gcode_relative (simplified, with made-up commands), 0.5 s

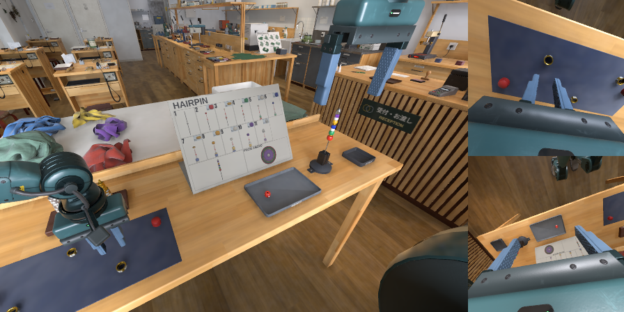R 348 -332 371, 0 0 -100, 0 100 0, 110. L 436 139 57, 1 1 -100, -15 99 1, 29. Base. Camera 111 -32 476, 76 -29 -59, -36 -93 0

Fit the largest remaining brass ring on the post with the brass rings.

T2 G91 G1 X-23.4 Y-4.7 Z-21.8
